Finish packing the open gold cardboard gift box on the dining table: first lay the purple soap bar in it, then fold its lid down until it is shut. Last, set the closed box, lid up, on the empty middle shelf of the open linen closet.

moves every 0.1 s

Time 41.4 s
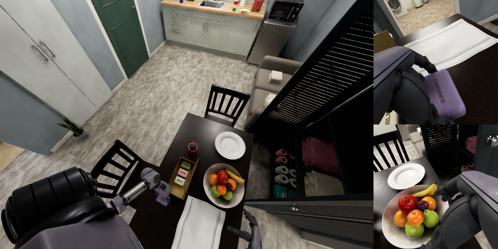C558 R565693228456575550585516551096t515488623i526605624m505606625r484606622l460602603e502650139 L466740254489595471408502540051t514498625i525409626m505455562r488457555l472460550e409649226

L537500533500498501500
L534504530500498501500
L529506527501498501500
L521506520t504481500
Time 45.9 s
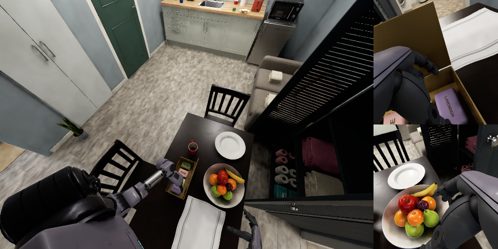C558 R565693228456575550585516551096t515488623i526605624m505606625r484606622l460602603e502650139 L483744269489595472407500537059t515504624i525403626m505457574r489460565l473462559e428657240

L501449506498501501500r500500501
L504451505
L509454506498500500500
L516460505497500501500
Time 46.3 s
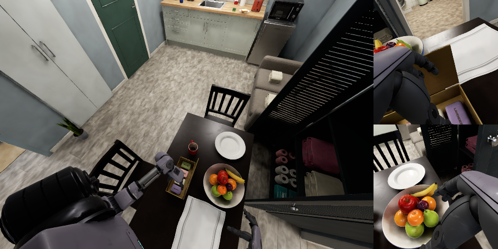C558 R565693228456575550585516551096t515488623i526605624m505606625r484606622l460602603e502650139 L485723272488595470407500538059t515504624i525403626m505457574r489460566l473463560e422655238

L525471505497500501500
L533486504
L531501504498500501500
L524513507498500501500
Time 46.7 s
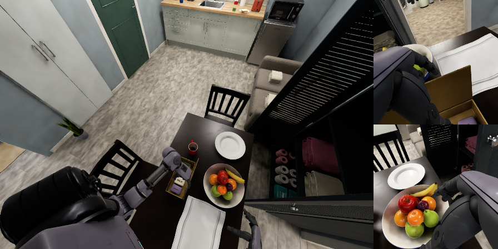C558 R565693228456575550585516551096t515488623i526605624m505606625r484606622l460602603e502650139 L497716274486593467407500538059t515504624i525403626m505457574r489460566l473463560e434657239

L511519510498500500500
L497520510499500500500
L484516510
L474509511
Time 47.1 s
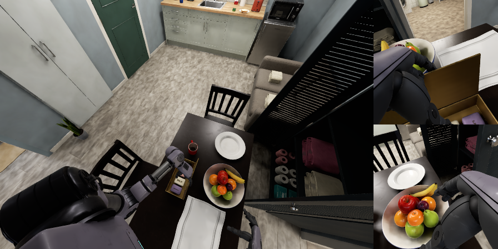C558 R565692228456575550585516551096t515488623i526605624m505606625r484606622l460602603e502650139 L497723278486593465408500538059t515504624i525403626m505457574r489460566l473463560e436658245

L469505513
L467507513
L469512512
L471517511i500505501m500499501
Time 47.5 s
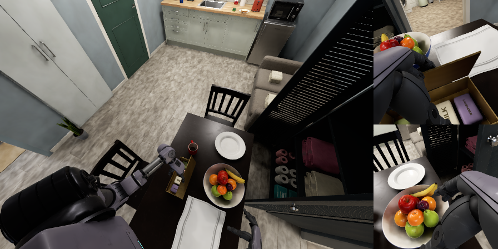C558 R565693228456575550585516551096t515488623i526605624m505606625r484606622l460602603e502650139 L484726283486593465407500538061t515504624i526398624m505457573r489460566l473463560e424656251

L474521510i499507502m500499502
L478524508500500501500i499509502
L483526506i499507502m500498502
L487524506i500501500m500499500
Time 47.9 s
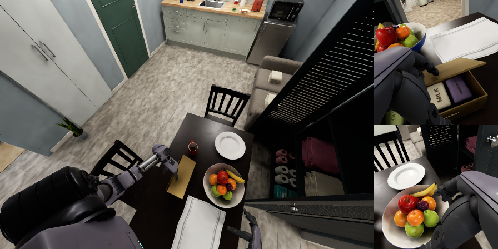C558 R565693228456575550585516551096t515488623i526605624m505606625r484606622l460602603e502650139 L474736287486593465407501538058t515504624i525406626m505456575r489460566l473463560e420655257

L489524505i500498499m500500499
L492522503i500497499
L495520502
L497518502
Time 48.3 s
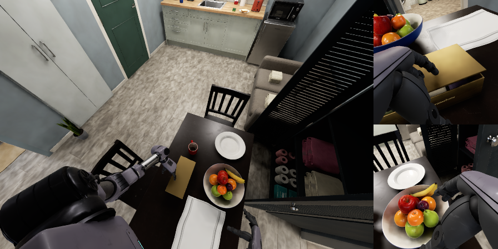C558 R565693228456575550585516551096t515488623i526605624m505606625r484606622l460602603e502650139 L470746288486593465407500538059t515504624i525403625m505456574r489460566l473463560e424655261

L498517501
L499516500
L499515500
L501514499i500503501
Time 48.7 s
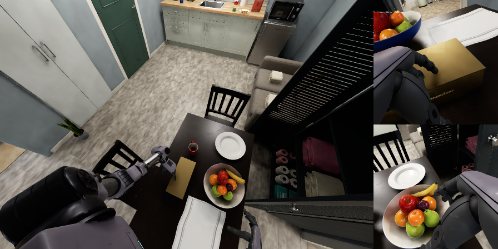C558 R564693228456574550585516551096t515488623i526605624m505606625r484606622l460602603e502651139 L469750289488592463408503539061t515504624i525399624m505456574r489460566l473463560e428655265

L502514498
Li499507502
Li499509502
hold
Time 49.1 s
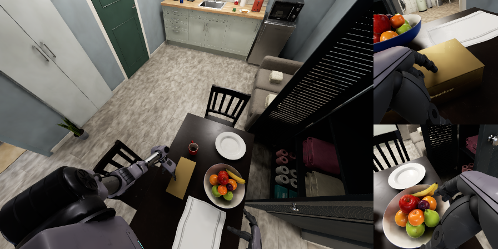C558 R564693228456574550585516551096t515488623i526605624m505606625r484606622l460602603e502651139 L469751289490592462408506539062t515504624i526398624m505456574r489460566l473463560e429655266

Li499511503
R501500498500500501500 L502507497504498506500i499511503
R498502496500501502500 L502500498503499505500i499512503
R493505494501503505500 L501489498501498504500i499512502
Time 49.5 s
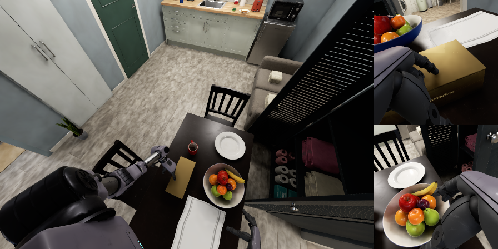C558 R564693227455573551585518550096t515488623i526605624m505606625r484606622l460602603e502650138 L470749289490592462408506539058t515504624i525406627m505456574r489460566l473463560e428655266

R487508493502504508500 L498477497498496503500
R484511491502504510500 L499473493494491504500i500498499
R483512489502505510500 L504479488490485507500i501493499
R482512489502506511500 L507485484487480509500i501493499
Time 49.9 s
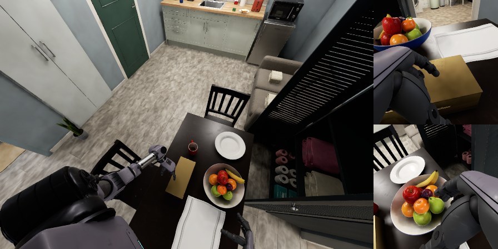C558 R557698223448565556585529545096t515488623i526605624m505606625r484606622l460602603e499647133 L471740285491587451403502522058t515504624i525406626m505456574r489460566l473463560e419654261

R481513489502506511500 L506489482486478510500
R483512489502505511500 L506490482486479510500
R483512489502505511500 L507490482485478510500
R483512489501506511500 L506491482485478509500
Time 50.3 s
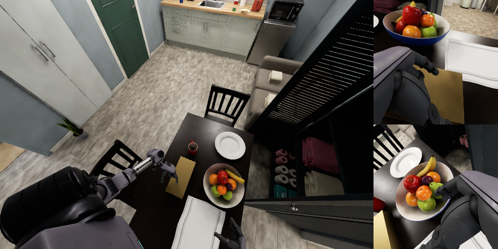C558 R549702219444554562582541539096t515488623i526605624m505606625r484606622l460602603e496644128 L474735277498573432401489491059t515504624i525404626m505456574r489460566l473463560e414653255

R482512489501506511500 L505491482485478509500
R482511489501506511500 L505491482485478510500
R483511488501506511500 L505491482485479510500
R482510489501506511500 L504491482485479509500
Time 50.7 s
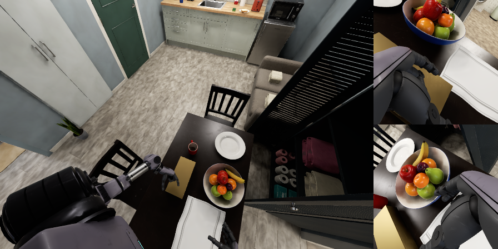C558 R541707214441543569578554532096t515488623i526605624m505606625r484606622l460602603e492640125 L476730269512557419411470465059t515504624i525404626m505456574r489460566l473463560e408651248

R482510489501506511500 L504491482485478508500
R482510488501506511500 L504491482484478508500
R483510488501506510500 L504491483484478509500
R483510489501506510500 L504491483484479508500
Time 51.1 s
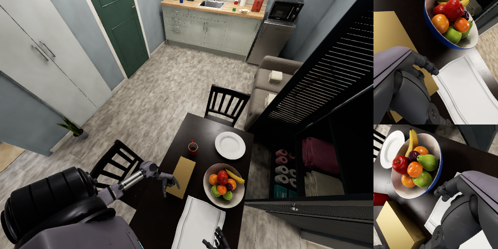C558 R533711210442533575571566526096t515488623i526605624m505606625r484606622l460602603e490637121 L479725261533540415431450449059t515504624i525404626m505456574r489460566l473463560e403649239

R482510489501506511500 L503490482483478508500
R482510489500506511500 L502490482484478508500
R482509488500507511500 L502490482484478508500
R483509489500507510500 L502491482484479507500
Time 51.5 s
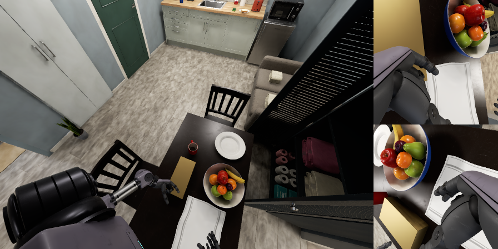C558 R526714205445523581561576520096t515488623i526605624m505606625r484606622l460602603e487634119 L481721253557526422456430445059t515504624i525404626m505456574r489460566l473463560e399644227

R483509489500506510500 L501491483484479506500
R485507490500505509500 L501492486486482505500
R489505493500504507500 L500494490489487504500
R494503496500502504500 L500496495494492502500
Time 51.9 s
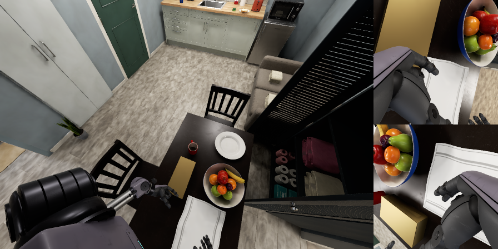C558 R520717202449517584553583516096t515488623i526605624m505606625r484606622l460602603e486632118 L481717248572517433473417451059t515504624i525404626m505456574r489460566l473463560e397640217

hold
R500500499500500500500 L500500499
hold
hold
hold
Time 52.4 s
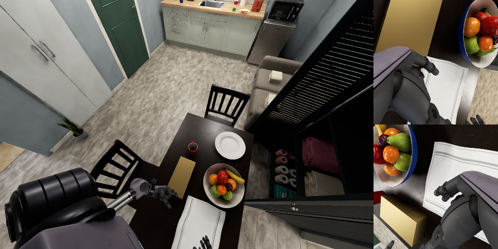C558 R520717201449516584553583516096t515488623i526605624m505606625r484606622l460602603e486632117 L482717248573516434474417451059t515504624i525404626m505456574r489460566l473463560e397639216

hold
B500503496
B500509488
B500516478
B501522468
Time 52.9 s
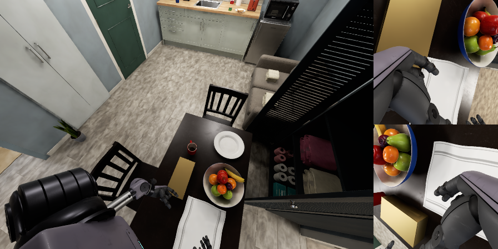C558 R520717201449516584553583516096t515488623i526605624m505606625r484606622l460602603e486632117 L482717248573516434474417451059t515504624i525404626m505456574r489460566l473463560e397639216

B502528460
R500500501 B502534452
B502539446
B502544439
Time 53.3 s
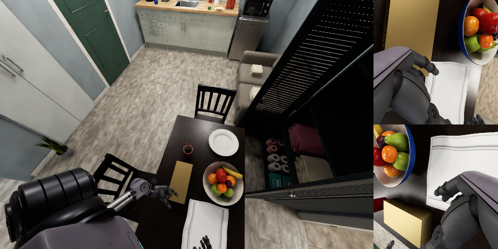C558 R520717201449516584553583516096t515488623i526605624m505606625r484606622l460602603e486632118 L482717248573516434474417451059t515504624i525404626m505456574r489460566l473463560e397639216

B503548433
B504551429
B504555423
B504556421
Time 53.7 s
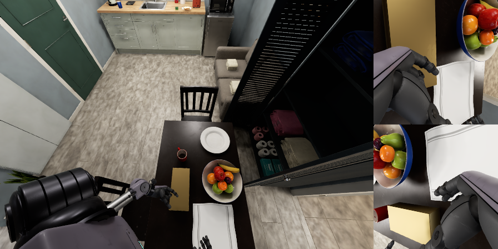C558 R520717201449516584553583516096t515488623i526605624m505606625r484606622l460602603e486632117 L481717248573516434474417451059t515504624i525404626m505456574r489460566l473463560e397639216

B505559417
B505559418
B505558419
B505557420
